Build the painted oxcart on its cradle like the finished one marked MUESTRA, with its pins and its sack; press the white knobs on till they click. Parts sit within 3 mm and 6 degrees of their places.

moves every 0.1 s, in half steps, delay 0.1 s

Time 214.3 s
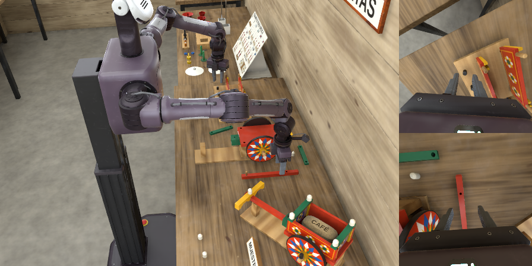C539 R569776533500600500506500400058e517669492 L512770702500600499589500455032e450667677

L498498498
hold
hold
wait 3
R498498496 L498496496
hold
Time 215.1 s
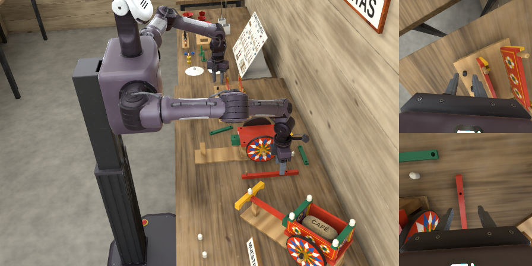C539 R569776533500600500507500400058e517669492 L512771702500600500589500455032e450667677

hold
hold
R496518496 L496516498
R496540496 L494534496
R496548496e496550518 L494540496e516518496
R498544496 L496536496500500498500e512524496
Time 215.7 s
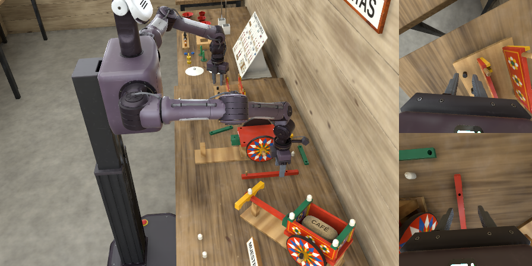C539 R569781533500600500507500400058e516675493 L512776701500600500589500455032e452669677

R496528496 L496524496e514514498
R496510498500500498460 L496510498500500500468
R496502498500500500460
R496500496500500500460
hold
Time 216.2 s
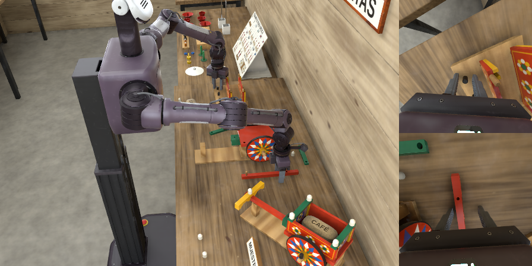C539 R569787533500600500507500400058e516678495 L511781701500600500589500455031e453671676

R498498498
R498498498500500500460
R496498498500500500463
hold
hold
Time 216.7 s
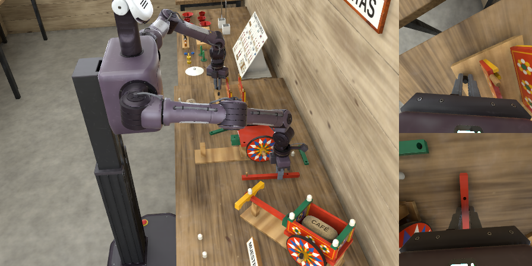C539 R569787533500600500507500400018e516678495 L511781701500600500589500455012e453671676

hold
hold
hold
R498494498 L498494498
R498476498 L498478498
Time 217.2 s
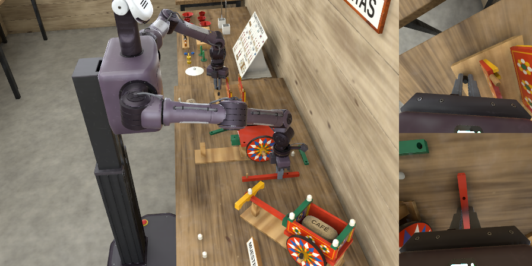C539 R569787533500600500507500400015e516678495 L511781701500600500589500455012e453671676

R496452498 L500456494
R494420496 L508432482500496498500
R494394496 L520414468500492498500
R488382500 L535412446500488500500
R476386510 L549424429500486502500
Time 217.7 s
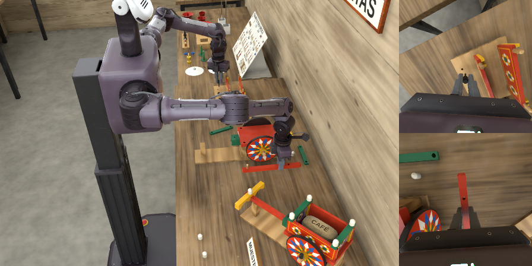C539 R569770533501600500507500400015e517667489 L514767698501600500591499458012e448668677

R450404523 L561444413500486502500
R422424535 L565464403500484502500
R403448545e496482492 L563478397500484500500e570486479
R393466551e496476500 L561484395500486500500e570486471
R389482551e494466514 L559488391500486500500e576482467
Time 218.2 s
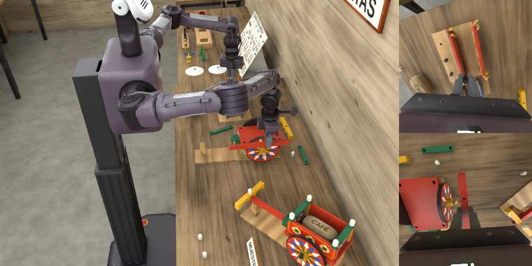C539 R550746542500600500506500400015e514652481 L533753672500600500596500473012e463664673

R389490551e498476522 L551494389500484500500e574484461
R389496553500502502500e502496528 L547494385500484498500e572486461
R389500553e506504536 L539496382500484498500e571484451
R389506553e501492550 L531498380500486500500e567488451
R391510553e497490560 L523498378498486500500e565494451
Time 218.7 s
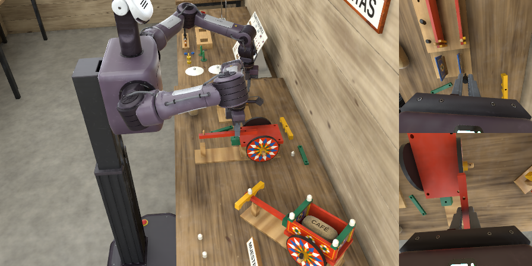C539 R523744555500600500506500400015e514649486 L546752644500600501599500486012e478660665

R393520551e499508564 L515498378498484500500e563490443
R399536547e501528566 L511498378500484500500e557492443
R430566531e503546556 L505498376500486498500e555498439
R466588516e504556540 L501500382500486500500e549490437
R496578504 L501506412500488500500e537492446
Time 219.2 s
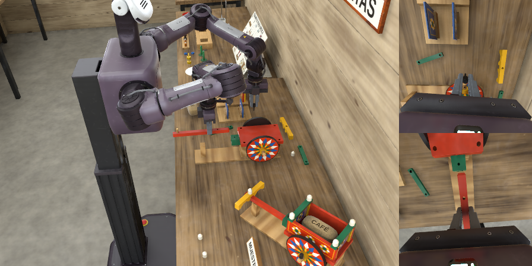C539 R496757568500600499506499400015e514656506 L551752607500600500600500501012e496657646

R510552498e506544500 L499512444
R510528500 L496512474
R504512500 L498508492498498500500
R500502500 L498502500
hold
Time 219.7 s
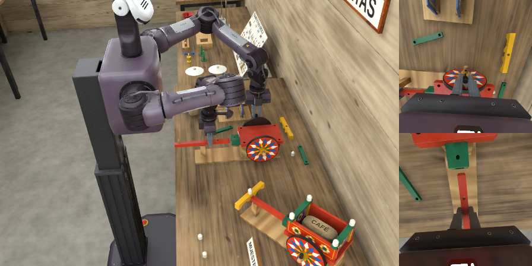C539 R498767569500600500506500400015e515662507 L551755597500600500600500506012e499658642

hold
hold
hold
hold
hold
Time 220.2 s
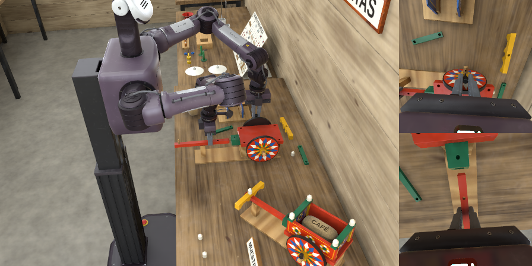C539 R498767569500600500506500400015e515662507 L551755597500600500600500506012e499658642

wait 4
L498502498
L498506498
L498508498
L498508498502502500500
L496510498
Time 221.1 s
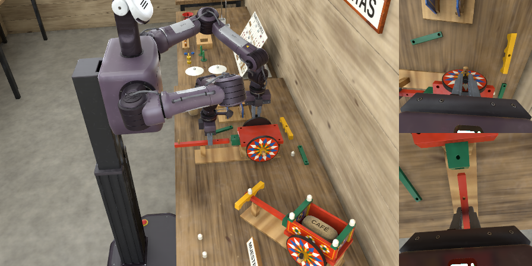C539 R498767569500600500506500400015e515662507 L551757597500600500600500506012e500659642

L496510498
L498508498
L500506500
L498504500
L498502498
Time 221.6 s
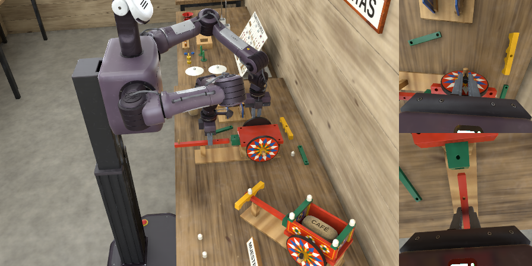C539 R498767569500600500506500400015e515662507 L551759597500600500600500505012e500660641

L498502498
L498502498
L498502498
L498502498
L496504498
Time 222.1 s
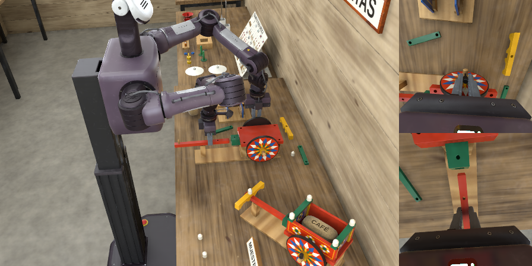C539 R498767569500600500506500400015e515662507 L551760597500600500600500505012e500661641

L496508498
L498508498
L498508498
L498508498
L498508498
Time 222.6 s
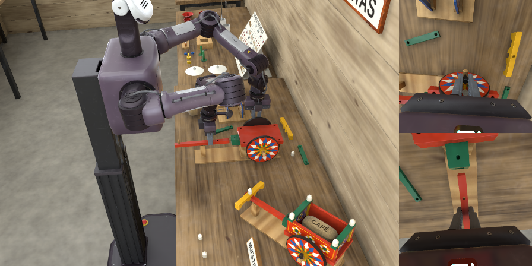C539 R498767569500600500506500400015e515662507 L551763597500600500600500505012e501662641

L498508498
L496508498
L496506498
hold
hold
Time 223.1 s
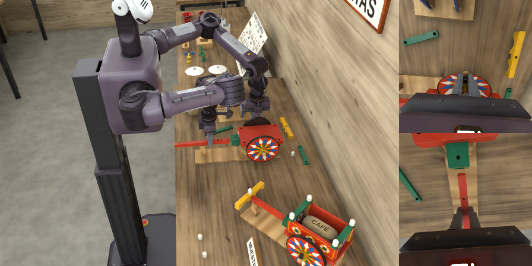C539 R498767569500600500506500400015e515662507 L551765597500600500600500505012e501663640

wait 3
L498500500
hold
hold
R500500500 L498500498
R504500502502502500500
R506500500
R508498498
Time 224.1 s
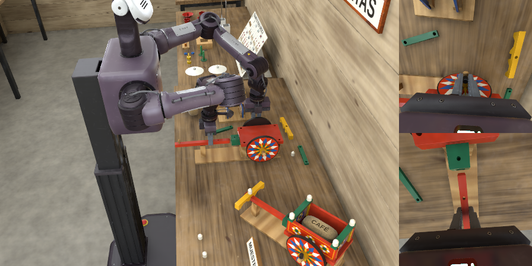C539 R499768569500600500505500400015e515662507 L551765597500600500600500505012e501663640

R508498498
R508498500
R508500500
R508500498
R506498496
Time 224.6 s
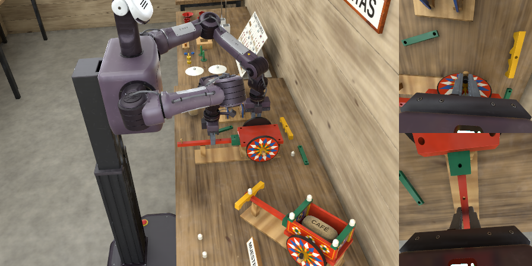C539 R502768570500600501505501400015e515662506 L551765597500600500600500505012e501663640

R504498496
hold
hold
R510498498
R522498498
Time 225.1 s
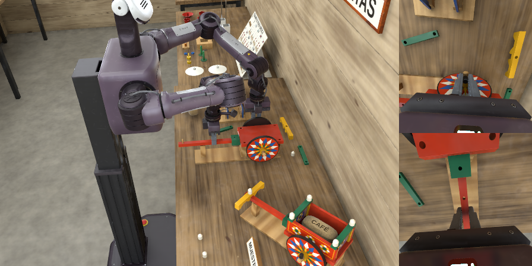C539 R503768569500600501505501400015e515662506 L551765597500600500600500505012e501663640

R528498500
R528500498
R530500498
R532498498
R530498498
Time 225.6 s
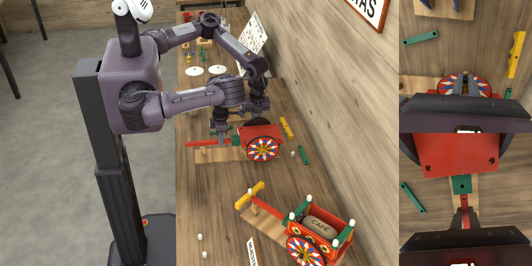C539 R512768570500600501505501400015e515662505 L551765597500600500600500505012e501663640

R528498498498502498500
R518498498
R508498498500502500500
hold
hold
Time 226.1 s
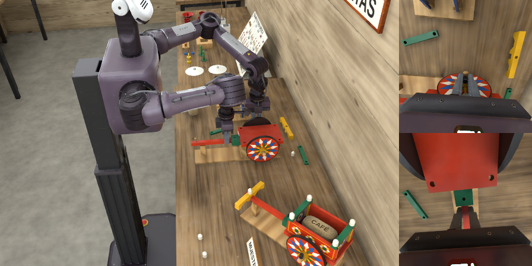C539 R516768570500600500505500400015e515662505 L551765597500600500600500505012e501663640

hold
L498500496
L498500494
hold
R498498496500500500515 L498500494500500498515
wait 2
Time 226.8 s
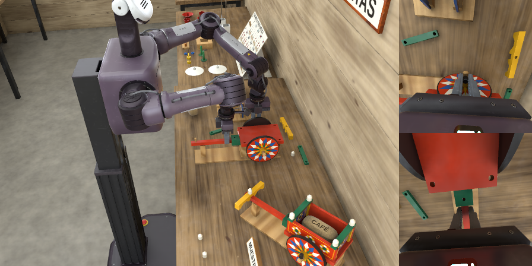C539 R516768570500600500505500400015e515662505 L551765597501600501600499505012e501663640

hold
hold
hold
R498496500 L498494500
R498478500 L498476500
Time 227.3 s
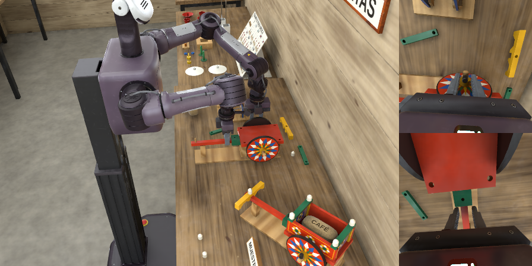C539 R516767570500600500505500400030e515662505 L551766597501600500600499505027e501663640

R498460494500502500500 L498454504500502500500
R498454460500514500500 L496442534500508500500
R499460426500528500540e505474426 L497442568500512500500e472462536
R501472398500536500540e501478402 L495462598500514502500
R499484384500542500540e493488390 L493482614500516502506
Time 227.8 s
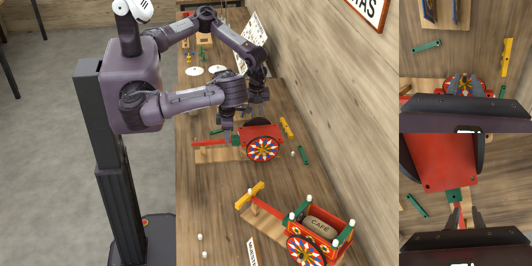C539 R517759562500600500494500400030e516656496 L551755605501600500600499500027e496657646

R499490378500544500540 L485494624502516500500
R501488380500544500540 L477496622502516500500
R501488384500544500540 L465496620500516500500
R499490392498540500539 L457496616500516500500
R497492414498530502500 L447498611500516500500e437500543
